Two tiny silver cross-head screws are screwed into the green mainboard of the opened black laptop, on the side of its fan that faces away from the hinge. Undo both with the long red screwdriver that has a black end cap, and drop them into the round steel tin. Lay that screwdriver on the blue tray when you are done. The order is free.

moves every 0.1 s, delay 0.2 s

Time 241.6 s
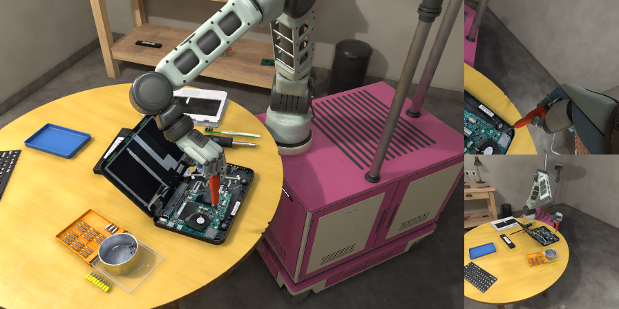C541 R490647402507599489591489461002t514533604i516562608m505533552r492532549l482532545e535573483

Rm499503503
R500499501m498502502e503501496
R500496501m499501500e505501496
R501493500m500499499e505501496
R501491500500501500500e506500498
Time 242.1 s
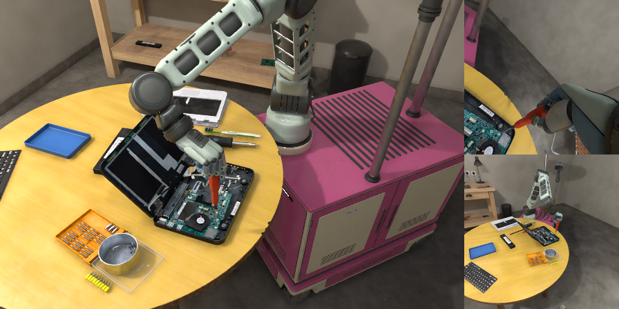C541 R490646402507599489592489461004t514533604i516562608m504536556r492532549l482532545e535573482

R501491501500506500500e510498501
R501490502500514500500e515494507
R502487503500529500500
R503483504500542500500
R504481505500549500500
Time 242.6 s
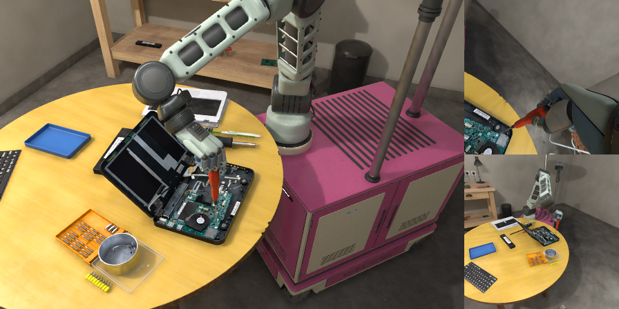C541 R490642402505599488585489448003t514533604i516562608m504535555r492532549l482532545e540573482

R504483504500549500500e517480562
R503487503500543501500e508485556
R504489502500538501500e503490546
R504492501500534501500e500494536
R503494500500529501500
